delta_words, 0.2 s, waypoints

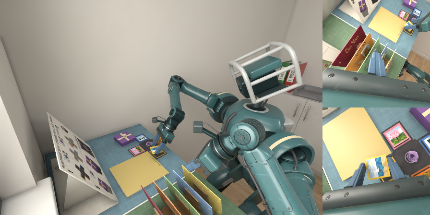R -15 562 706, -50 85 -17, -33 0 95, 55. L 99 379 391, -49 81 33, 56 1 83, 0. Base. Camera 624, 1 42 91, 100 -3 0

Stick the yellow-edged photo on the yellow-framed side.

R right 17 down 1 away 31 ccw 14 close 4 L right 0 tipaway 0 B500500500
